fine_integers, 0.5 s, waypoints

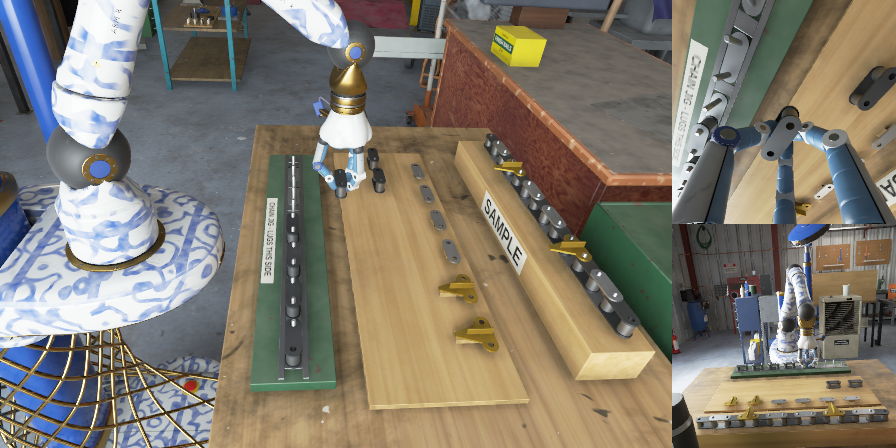R 456 100 76, 1 0 -100, 100 1 1, 7, tips 0 -15 145, 7 6 143, -8 7 143. Base. Camera 381 -628 533, 7 79 -60, 100 -5 5
45637,9966,7635,22030,22323,151,749,0,-1498,14533,704,643,14311,-806,706,14315,0,0,0

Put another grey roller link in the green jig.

36973,9325,7821,22078,22360,7,0,0,-964,14270,531,283,14157,-689,409,14213,15,-10,0
